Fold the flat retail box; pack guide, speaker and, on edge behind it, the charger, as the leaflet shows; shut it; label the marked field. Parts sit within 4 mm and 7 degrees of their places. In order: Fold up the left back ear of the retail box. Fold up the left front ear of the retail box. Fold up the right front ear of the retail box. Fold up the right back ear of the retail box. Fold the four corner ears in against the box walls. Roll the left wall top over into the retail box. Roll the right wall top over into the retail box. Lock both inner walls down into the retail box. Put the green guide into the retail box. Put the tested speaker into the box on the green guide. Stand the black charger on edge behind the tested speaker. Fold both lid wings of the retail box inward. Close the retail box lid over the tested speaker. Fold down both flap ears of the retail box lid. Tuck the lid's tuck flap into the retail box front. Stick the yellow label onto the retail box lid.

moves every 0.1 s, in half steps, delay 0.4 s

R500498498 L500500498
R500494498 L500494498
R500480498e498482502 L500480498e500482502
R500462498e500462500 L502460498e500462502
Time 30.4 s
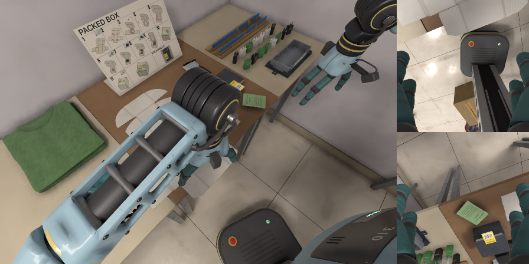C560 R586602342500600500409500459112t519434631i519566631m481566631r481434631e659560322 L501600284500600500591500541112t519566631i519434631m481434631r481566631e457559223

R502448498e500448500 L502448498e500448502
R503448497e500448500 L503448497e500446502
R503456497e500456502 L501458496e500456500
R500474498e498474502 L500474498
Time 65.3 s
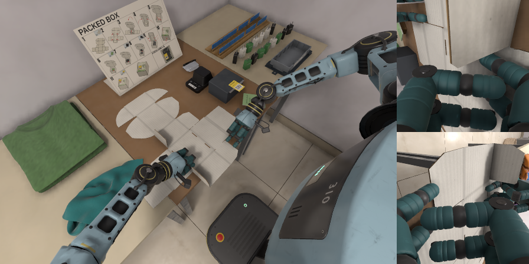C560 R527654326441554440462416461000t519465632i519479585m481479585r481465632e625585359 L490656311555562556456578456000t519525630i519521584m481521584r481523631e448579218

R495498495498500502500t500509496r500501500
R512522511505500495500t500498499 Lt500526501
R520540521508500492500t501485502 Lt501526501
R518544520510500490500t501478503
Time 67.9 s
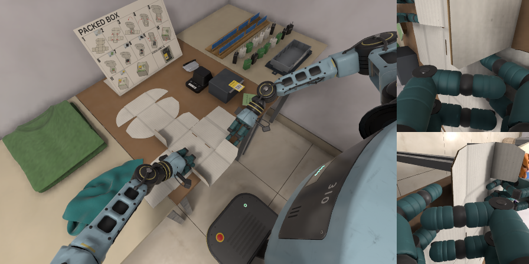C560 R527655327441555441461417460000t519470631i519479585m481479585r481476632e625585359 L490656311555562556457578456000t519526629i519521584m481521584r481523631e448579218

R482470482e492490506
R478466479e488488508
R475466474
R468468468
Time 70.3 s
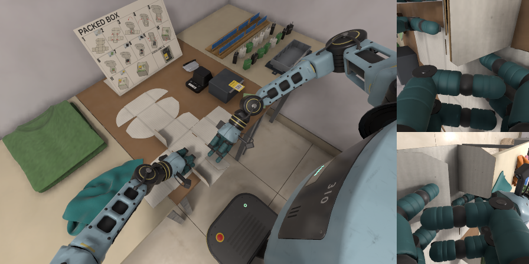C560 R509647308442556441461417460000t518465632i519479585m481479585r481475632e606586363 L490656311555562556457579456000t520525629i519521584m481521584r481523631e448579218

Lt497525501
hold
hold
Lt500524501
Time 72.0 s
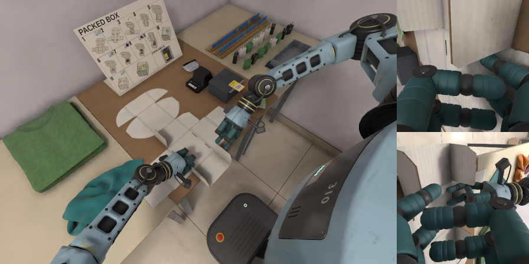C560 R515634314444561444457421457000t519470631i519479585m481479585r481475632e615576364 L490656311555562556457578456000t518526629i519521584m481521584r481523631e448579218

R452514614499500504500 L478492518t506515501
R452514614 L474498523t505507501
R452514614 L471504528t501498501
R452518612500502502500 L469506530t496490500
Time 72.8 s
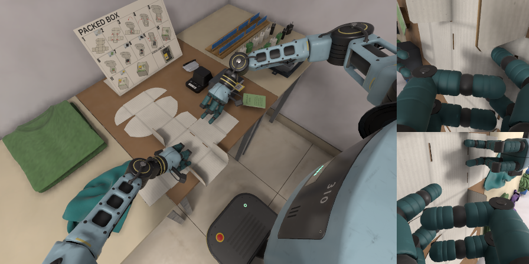C560 R500639349444559442459419457000t519470631i519479585m481479585r481475632e600583365 L485654316555562556457579456000t523535632i519521584m481521584r481523631e448579221

R494570499 L482510516t502507501
R497546493 L492518506
R495522493 L500522500
R495510493t500500501 L502522498t501504501
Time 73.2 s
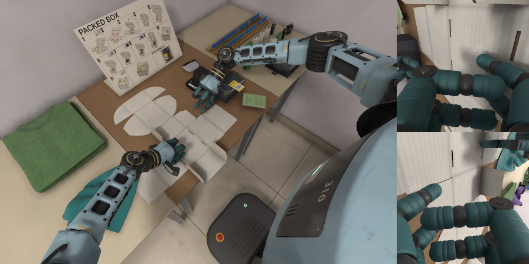C560 R494649362445560442458420457000t519470631i519479585m481479585r481475632e589589362 L479654322556562556457579456000t517523630i519521584m481521584r481523631e449581225

R492508490500500500500t499497502 Lt501511502
R492506490498500502500t499494502 L504516501t501518502
R492504492495500505500t499490502 Lt501525502
R494504492492500508500t500487502 Lt501526502
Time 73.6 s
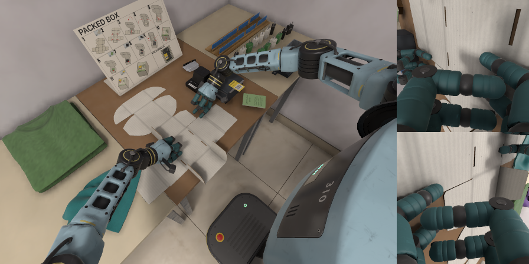C560 R493656362445563444456422455000t519473630i519479585m481479585r481475632e586591361 L477657323555562556456579456000t518524630i519521584m481521584r481523631e450583227

R495498495490502510500t500484501 Lt501526502
R495492495489502512500t501483500 Lt500526501
R497486495489500512500
R499478496487500513500t501489499
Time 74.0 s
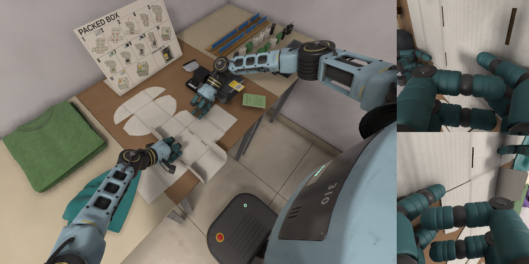C560 R492656361445561443458421456000t518472631i519479585m481479585r481475632e585592360 L477657323555562556456578456000t519523630i519521584m481521584r481522630e450583227

R497472495489500512500t501497499
R495466493490500510500t501508499
R492466490492500506500
R492474492495500505500
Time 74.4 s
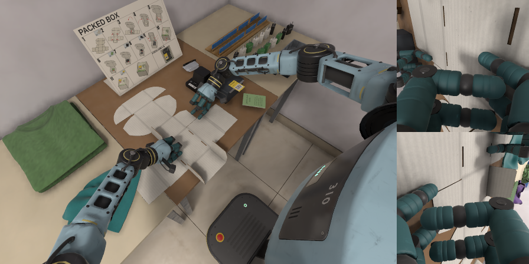C560 R491654360441555441462416461000t519463632i519479585m481479585r481475632e586593360 L477657323555562556457578456000t519524629i519521584m481521584r481522631e450583228

R503498505500500500500
R517522516508500494500
R522542521516500483500
R516546518521500478500
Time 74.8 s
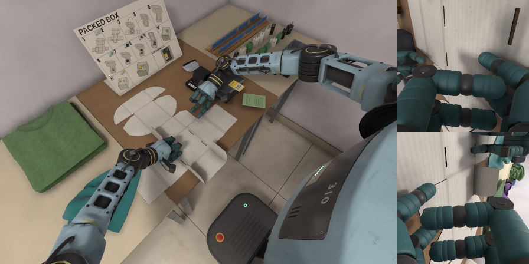C560 R490648359438547437467412467000t520467631i519479585m481479585r481475632e587593360 L477657323555562556457578455000t519524629i519521584m481521584r481522631e450583227

R506538508516500483500
R496524499
R490512490500500502500
R485504484494500507500
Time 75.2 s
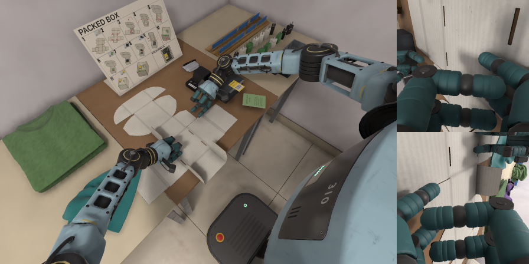C560 R493652361440553440463415462000t520468630i519479585m481479585r481475632e587592361 L477657323555562556457578455000t519524629i519521584m481521584r481522631e450583227

R482496482
R482488482
R484480482497500503500t500499500
R483474484497500503500
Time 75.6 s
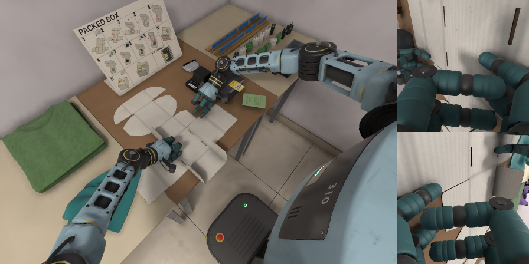C560 R493655361443558442459419458000t520471630i519479585m481479585r481475632e586593360 L477657323555562556457578456000t519524629i519521584m481521584r481522631e450583228

R482468482
R480466479498500502500
R485476484
R492488492
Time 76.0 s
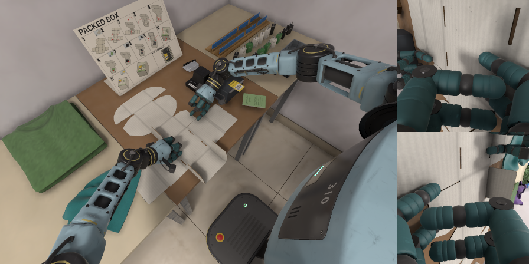C560 R490653358441556441461417460000t520469630i519479585m481479585r481475632e585593360 L477657323555562556457578455000t519524629i519521584m481521584r481522631e450583227

hold
hold
hold
R487492487
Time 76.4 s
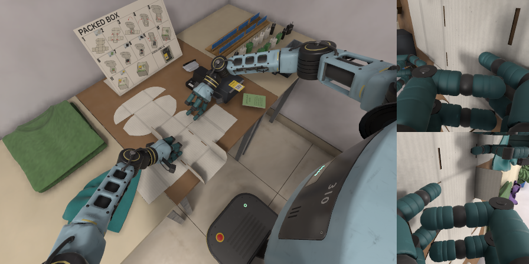C560 R487648355441555441462416461000t520469630i519479585m481479585r481475632e585591361 L477657323555562556457578456000t519524629i519521584m481521584r481522631e450583227

R475482474
R464482461
R458492458
R458508458
R461520463
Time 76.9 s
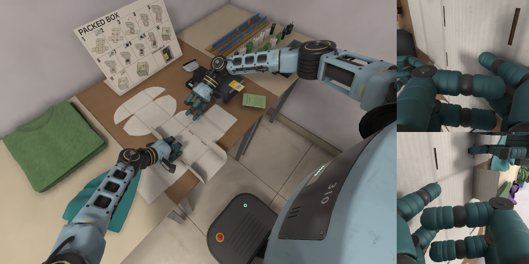C560 R485647354441554440462416461000t520469630i519479585m481479585r481475632e584591361 L477657323555562556457578455000t519524629i519521584m481521584r481522631e450583227

R470532469
R477538476
R485538486
R494534492
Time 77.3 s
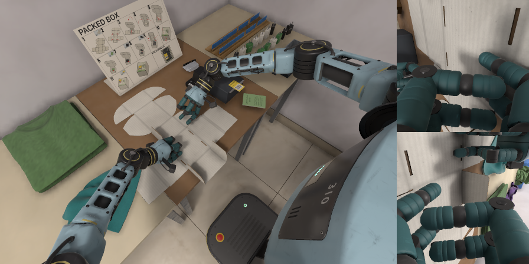C560 R478646346441554440462416461000t520469630i519479585m481479585r481475632e579591359 L477657323555562556457578456000t519524629i519521584m481521584r481522631e450583227

R497524497
R498516500
R498510500
hold
